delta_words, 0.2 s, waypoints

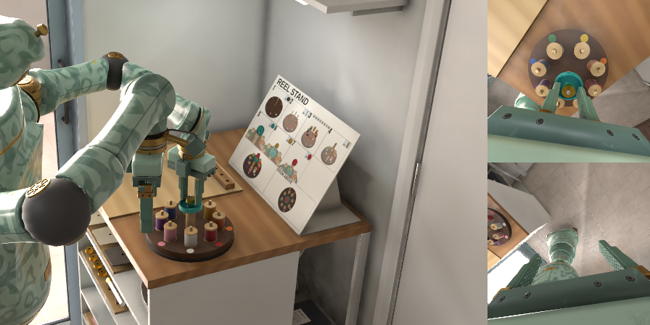R -131 720 1154, 0 100 0, 5 0 -100, 110. L -80 970 1612, 1 100 0, 85 -1 -53, 32. Base. Camera 1086, 2 47 88, 100 -5 0

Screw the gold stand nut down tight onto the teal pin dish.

R right 0 L near 1 tipaway 0 close 32 B500500500
